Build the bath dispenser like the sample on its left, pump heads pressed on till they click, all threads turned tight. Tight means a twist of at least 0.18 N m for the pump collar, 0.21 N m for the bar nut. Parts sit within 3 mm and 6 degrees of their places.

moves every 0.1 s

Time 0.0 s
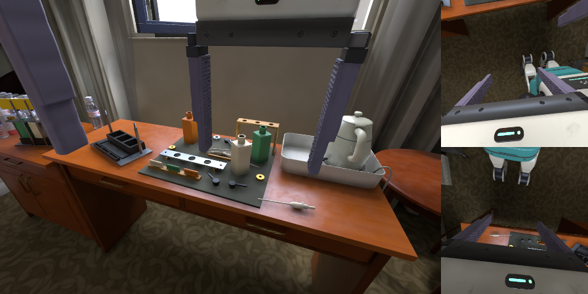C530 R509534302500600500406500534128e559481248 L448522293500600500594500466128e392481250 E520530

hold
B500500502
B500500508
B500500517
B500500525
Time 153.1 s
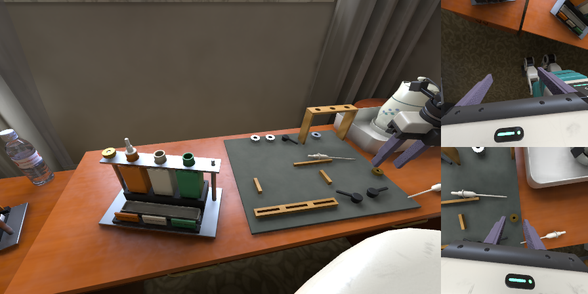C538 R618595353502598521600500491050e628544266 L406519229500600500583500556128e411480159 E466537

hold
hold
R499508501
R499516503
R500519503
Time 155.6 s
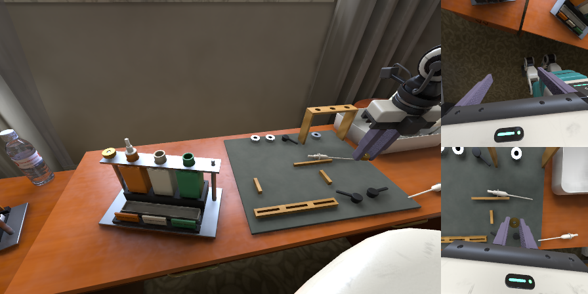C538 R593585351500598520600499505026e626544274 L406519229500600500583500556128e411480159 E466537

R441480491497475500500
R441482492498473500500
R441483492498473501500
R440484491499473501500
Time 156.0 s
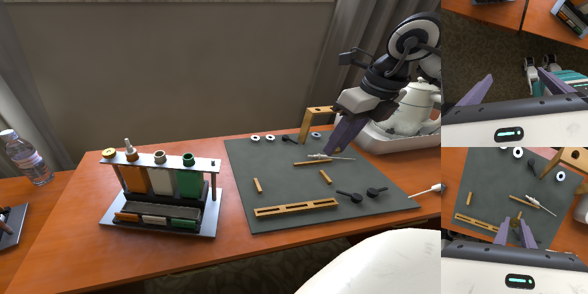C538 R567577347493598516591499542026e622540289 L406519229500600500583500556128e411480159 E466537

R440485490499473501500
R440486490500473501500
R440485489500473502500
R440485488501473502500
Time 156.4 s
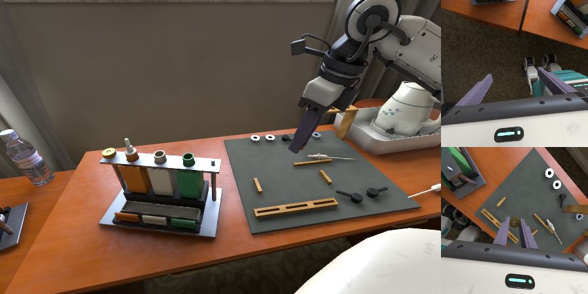C538 R544571343488599512570500572026e611537306 L406519229500600500583500556128e411480159 E466537

R441485487501475502500e467488534
R442487486501479502500
R442488485501485502500
R442492484500492502500
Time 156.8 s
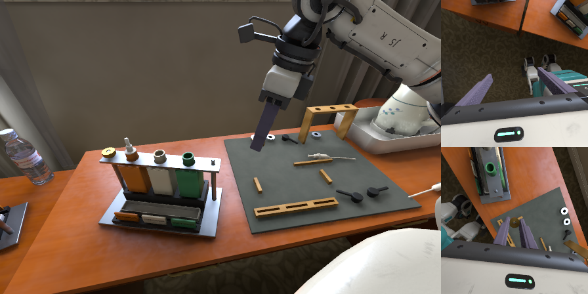C538 R515564336482598508539499592026e594531321 L406519229500600500583500556128e411480160 E466537

R445496485500497501500
R455500487
R466503490
R481507494
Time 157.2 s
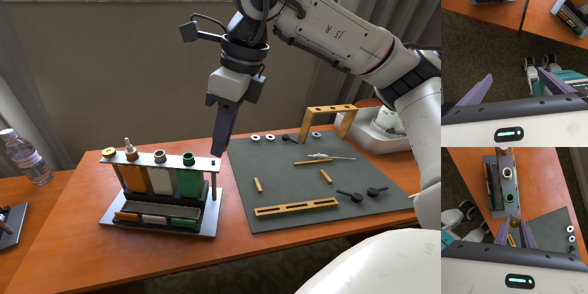C538 R495563330482598508537499593026e577527330 L406519229500600500583500556128e411480160 E466537

R493510498
R498507500500500501500
R500503500
hold
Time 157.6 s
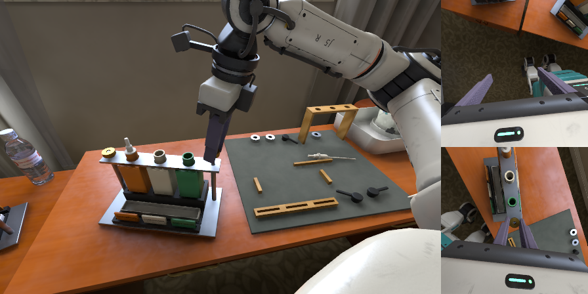C538 R493566329481598508536500593026e576528330 L406519229500600500583500556128e411480160 E466537

hold
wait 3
R500501501
R499502502
R499504501
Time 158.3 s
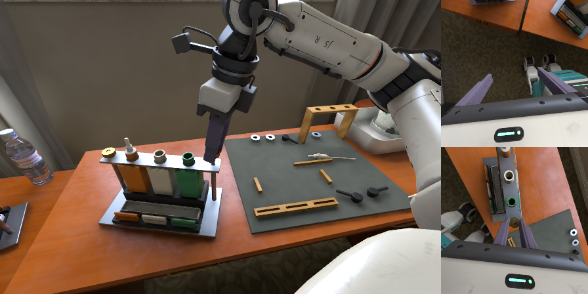C538 R493567330481598508537500593026e576528330 L406519229500600500583500556128e411480160 E466537

R499505500
R500505500
R500505500
R500505500
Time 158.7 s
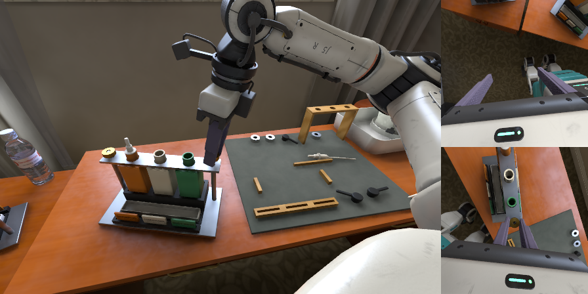C538 R493569330481598508537500593026e576529330 L406519229500600500583500556128e411480160 E466537

R500505500
R501505500
R501505500
R500505500
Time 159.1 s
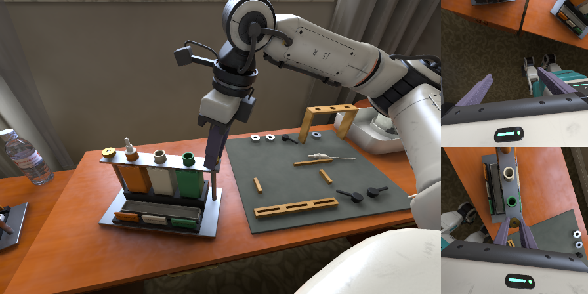C538 R493571330480598508537500593026e577530330 L406519229500600500583500556128e411480160 E466537

R500505501
R500500500500500500500
hold
hold
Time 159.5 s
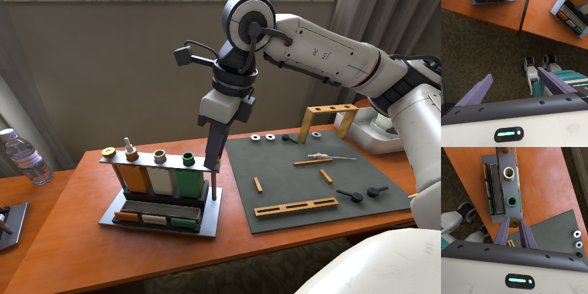C538 R493571330480598508537500593026e577530330 L406519229500600500583500556128e411480160 E466537

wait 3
R500500501500500500510
R500500501500500500508
hold
hold
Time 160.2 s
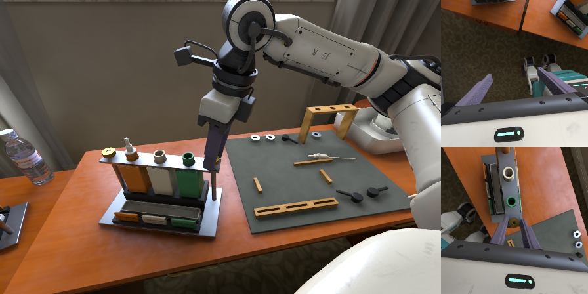C538 R493571330480598507537500593035e577530330 L406519229500600500583500556128e411480160 E466537

hold
R500500499500500498500
R501501499498500494500
R500501500497500492500
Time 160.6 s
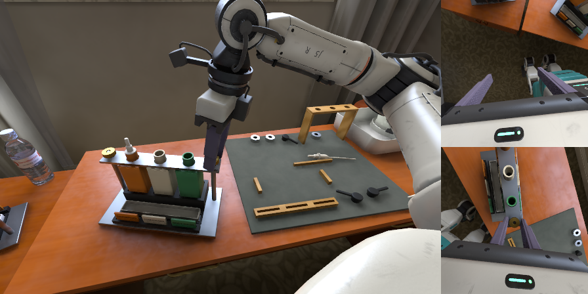C538 R493572330486599506537500593034e575530331 L406519229500600500583500556128e411480160 E466537

R500501500497500491500
R501501500497500491500
R501501500496500491500e484488502
R501500500498486493500
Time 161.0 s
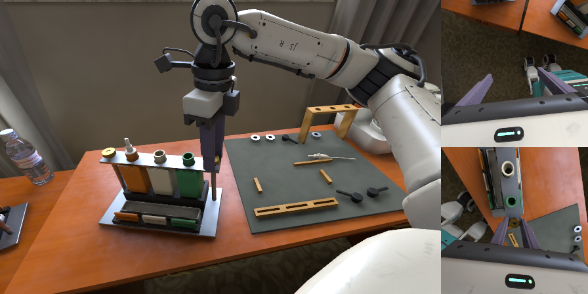C538 R493572330499600500534500594034e567527332 L406519229500600500583500556128e411480160 E466537

R500500500500464497500e496490499
R500501499500449500500e501493498
R500500500500445500500
R500500500500445500500
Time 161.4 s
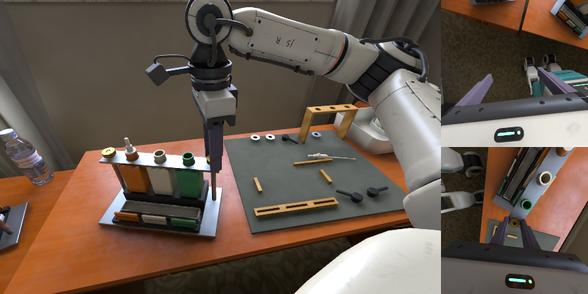C538 R493572330500600501461500592034e566524332 L406519229500600500583500556128e411480160 E466537

R500500500500445500500e498503501
R500500500500445500500e501496499
R500500500500446500500
R500500500500446500500e500501500
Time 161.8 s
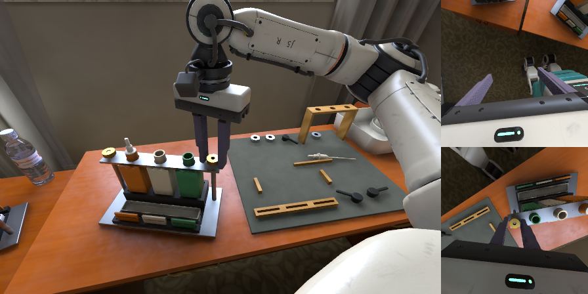C538 R493572330500600500406500535034e566525332 L406519229500600500583500556128e411480160 E466537

R500500501500445499500
R500500500500445499500e499498500
R500500500500445500500e501493498
R500500500500445500500
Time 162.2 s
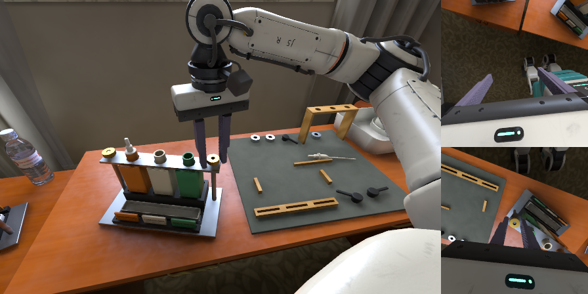C538 R493572330500600500407500464034e566524332 L406519229500600500583500556128e411480160 E466537

R500500500500445500500
R500500500500445500500
R500500500500446499465e498502501
R500500500500460499500
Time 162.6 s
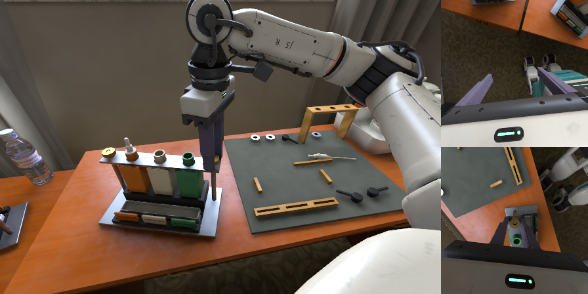C538 R493572330500600500471500404034e565526333 L406519229500600500583500556128e411480160 E466537

R500499500500481500500
hold
hold
hold
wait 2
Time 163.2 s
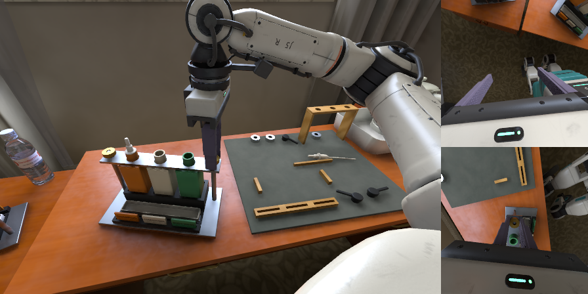C538 R493572330500600500480500402026e565526333 L406519229500600500583500556128e411480160 E466537

R500500500500525500500
R500500500500549500500
R500500500500558500500
R501500500500558500500e503493498
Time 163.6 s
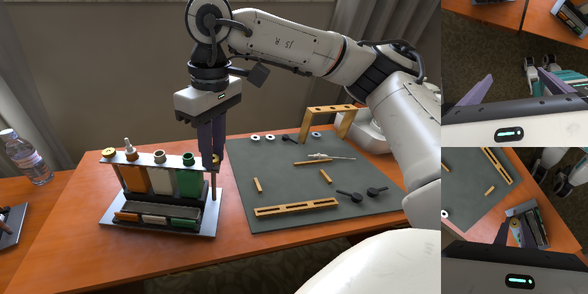C538 R493572330500600500429500429026e565525332 L406519229500600500583500556128e411480160 E466537

R501500500500558500500
R500500500500558500500
R500500500500558500500
R500500500500558500500e502493498
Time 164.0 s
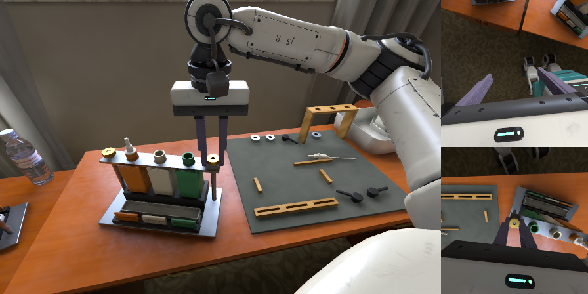C538 R493572330500600500400500509026e566523332 L406519229500600500583500556128e411480160 E466537

R500500500501559500500
R500500500501559500500
R500500500500558500500
R500500500500558501500e503492497
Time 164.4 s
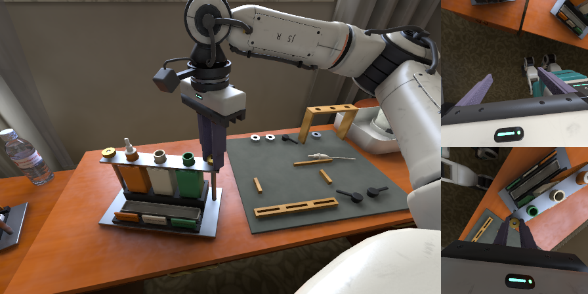C538 R493572330501600500435500576026e567520331 L406519229500600500583500556128e411480160 E466537

R500500500501558500500
R500500500501558500500
R500500501501558500500
R500500501501559500500e503492497
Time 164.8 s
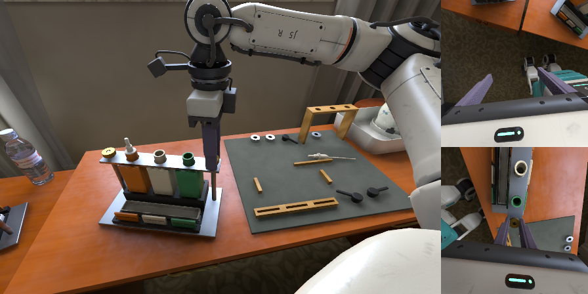C538 R493572329500600500527500596026e567517330 L406519229500600500583500556128e411480160 E466537

R500500501501559500500
R500500501501558500500
R500500501501558500500
R500500501501558500500e501492497
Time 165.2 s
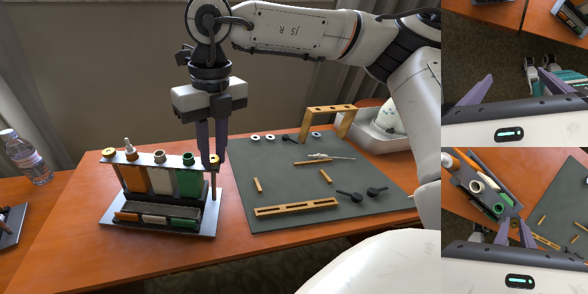C538 R493572330500600500591500541026e568515329 L406519229500600500583500556128e411480160 E466537

R500500501501558500500
R500500501501559500500
R500500501500559500500e501490496
R500500501500558500500
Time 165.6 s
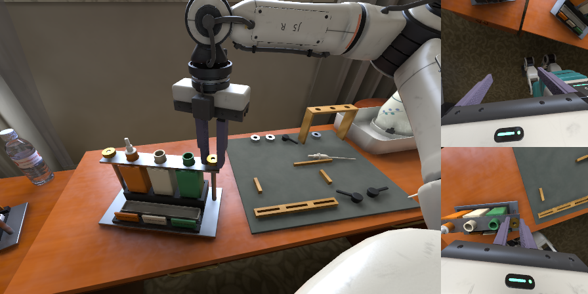C538 R493572330500600500594500466026e568511328 L406519229500600500583500556128e411480160 E466537

R501500501501558500500
R501500501500554500510
R501500501500534499509
R500500501501513499500
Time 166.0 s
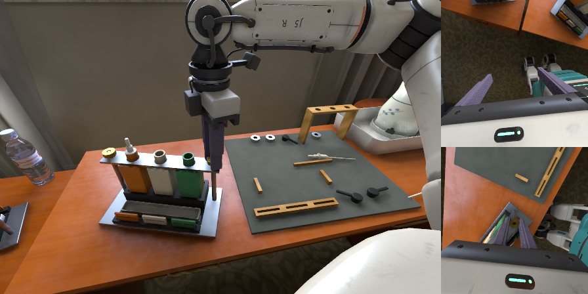C538 R493573330500600500538500407026e569509327 L406519229500600500583500556128e411480160 E466537

hold
hold
R501500500500499500500
R500500499500495500500
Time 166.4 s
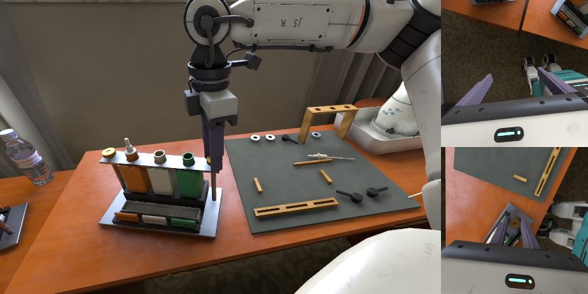C538 R493573330500600501536500407035e568508326 L406519229500600500583500556128e411480159 E466537

R500500499500475500500
R500500500500453500500e500505502
R500500500500443500500
R500500500500442500500
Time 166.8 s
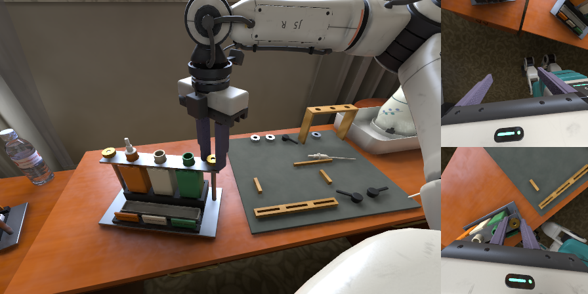C538 R493572330500600501575500433035e568510327 L406519229500600500583500556128e411480160 E466537

R500500500500441500500
R500500500500441499500e499507503
R500500500500441499500
R500500500500441500500e500505502
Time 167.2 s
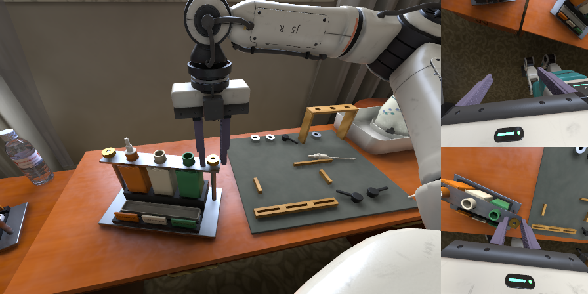C538 R493572330501600501596499527035e568514329 L406519229500600500583500556128e411480160 E466537

R500501500500442500500
R500500500500442500500
R500500500500441500500
R500500500499441500500e498506502
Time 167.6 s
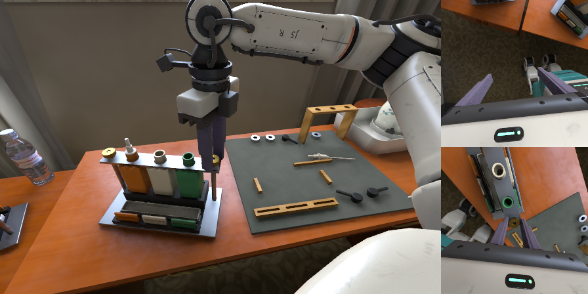C538 R494572330500600501541499591035e568517330 L406519229500600500583500556128e411480160 E466537

R500500500500441499500
R500500500500441500500
R500500500500441500500e498506502
R500500500500441500500
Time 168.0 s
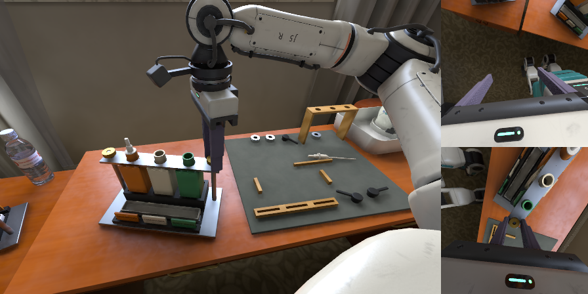C538 R493572330500600500455500589035e567520331 L406519229500600500583500556128e411480160 E466537

R500500500500441500500
R500500500500441499500e499503501
R500500500500441499500
R500500500500442500500
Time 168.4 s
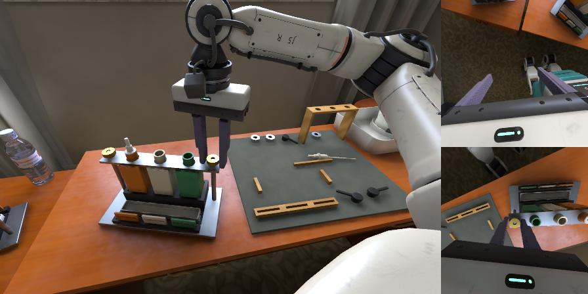C538 R493572330500600501405500532035e566522332 L406519229500600500583500556128e411480160 E466537

R500501500500442500500
R500500500500441500500e498504501
R500500500500441499500
R500500500500441499500
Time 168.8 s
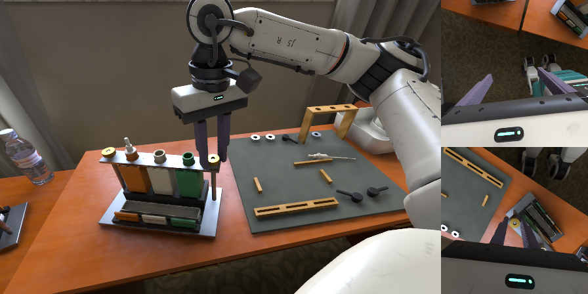C538 R494572330500600500421500438035e566524332 L406519229500600500583500556128e411480160 E466537

R500500500500441500500
R500500500500445500465e499504501
R500500500500466500500
R500500500500488500500
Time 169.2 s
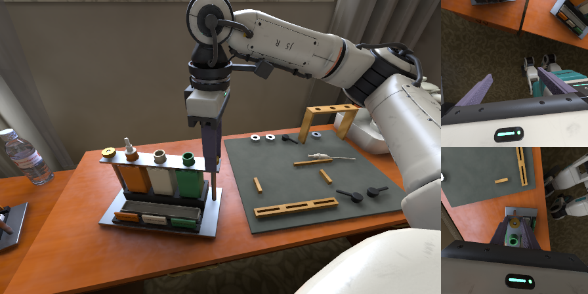C538 R493572330500600500483500401035e565527333 L406519229500600500583500556128e411480160 E466537

R500500500
hold
hold
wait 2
R500500501500525500500
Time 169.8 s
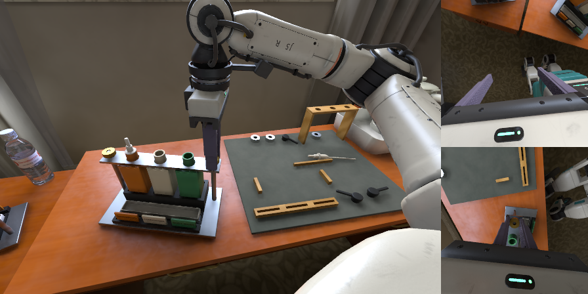C538 R493572330500600500485500401026e565527333 L406519229500600500583500556128e411480160 E466537

R500500501500549500500
R500500501500558500500e502492498
R500500501500559500500
R500500501500560500500
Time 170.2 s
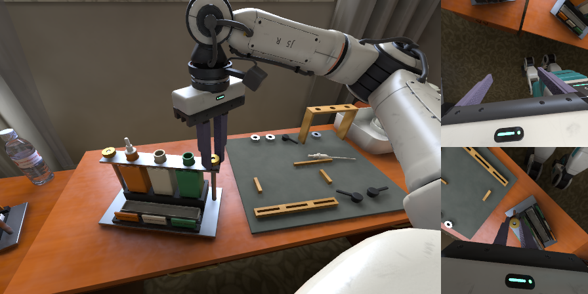C538 R493572330500600500419500442026e566524332 L406519229500600500583500556128e411480160 E466537

R500500501500557500500
R500500501500543500500
R500500501500528500500
R500500501500522500500e501496499
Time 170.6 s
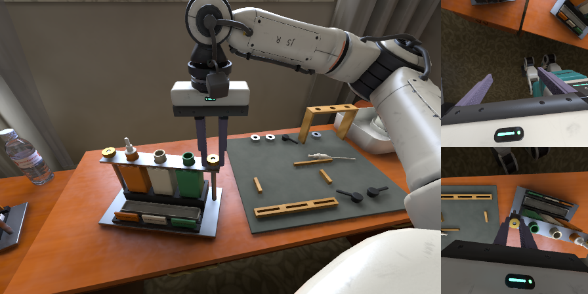C538 R493572330500600500400500502026e566523332 L406519229500600500583500556128e411480160 E466537

R500500501500520500500
R500500501500520500500
R500500501500523500500
R500500501500536500500
